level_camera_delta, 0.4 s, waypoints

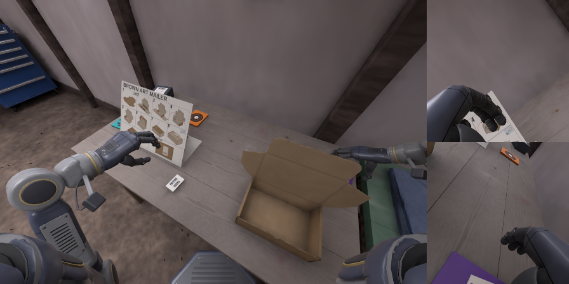R 548 544 338, -8 100 0, -76 -6 65, 96, tips 15 -19 119, 21 113 120, 4 113 121, -12 114 117, -28 111 97. L -191 369 290, 33 82 47, -47 57 -67, 34, tips 14 -22 124, 23 -71 126, 7 -71 126, -10 -40 66, -22 -39 60. Base. Head 0 48. Camera 623, 0 74 67, 100 0 0

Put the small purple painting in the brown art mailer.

R499565500t500500500i500500500m500500500r500500500l500500500 L500500500500500500499t500500500i500500500m500500500r500500500l500500500 B500500500 E499500
